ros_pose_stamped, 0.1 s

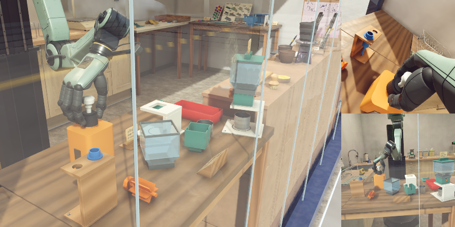R 485 -298 150, 0 0 -100, -29 -96 0, 40, tips 20 26 148, 27 85 150, 5 84 150, -16 84 146. Camera 1003 -984 490, -35 86 -37, 92 38 1
pose: {position: {x: 0.4855, y: -0.2984, z: 0.1499}, orientation: {x: 0.990, y: -0.144, z: 0.000, w: 0.001}}
gripper: {position: 0.0398}
thumb: {thumb_x: 0.0199, thumb_y: 0.0256, thumb_z: 0.1484}
index: {index_x: 0.0272, index_y: 0.0850, index_z: 0.1500}
middle: {middle_x: 0.0050, middle_y: 0.0840, middle_z: 0.1499}
ring: {ring_x: -0.0159, ring_y: 0.0843, ring_z: 0.1456}

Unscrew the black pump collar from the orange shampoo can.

pose: {position: {x: 0.4855, y: -0.2986, z: 0.1498}, orientation: {x: 0.991, y: -0.135, z: 0.000, w: 0.001}}
gripper: {position: 0.0350}
thumb: {thumb_x: 0.0199, thumb_y: 0.0279, thumb_z: 0.1484}
index: {index_x: 0.0271, index_y: 0.0839, index_z: 0.1499}
middle: {middle_x: 0.0051, middle_y: 0.0804, middle_z: 0.1498}
ring: {ring_x: -0.0159, ring_y: 0.0793, ring_z: 0.1456}
